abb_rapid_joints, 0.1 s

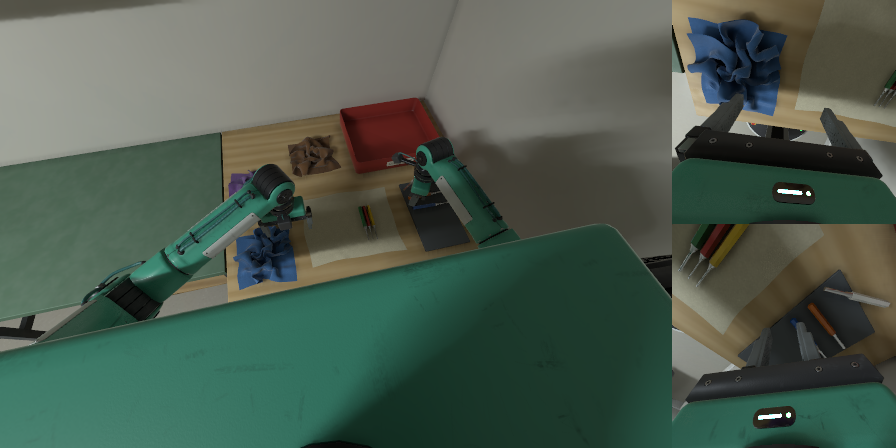R joints 13 29 -14 91 31 -96 -46, 533 -369 97, 0 0 -100, 86 -52 0, 35. L joints 34 19 -60 100 39 -101 62, 478 45 150, -1 0 -100, 0 -100 0, 110. Torso joints 842. Base. Head -12 62. Camera 117 -15 833, 45 -10 -89, -21 -98 0
T_ROB_R: MoveAbsJ [12.7,29.2,-14.2,91.0,30.8,-96.1,-45.8], vmax, fine, tool0;
T_ROB_R: g_MoveTo 35.5;
T_ROB_L: MoveAbsJ [33.9,18.8,-60.4,100.1,39.3,-100.7,61.9], vmax, fine, tool0;
T_ROB_L: g_MoveTo 110.0;
Set_torso [841.5];
Set_base [0.0,0.0,0.0];
Set_head [-12.3,62.4];

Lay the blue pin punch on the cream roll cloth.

T_ROB_R: MoveAbsJ [12.9,32.4,-15.3,89.2,34.0,-93.5,-55.3], vmax, fine, tool0;
Set_base [0.0,0.2,0.0];
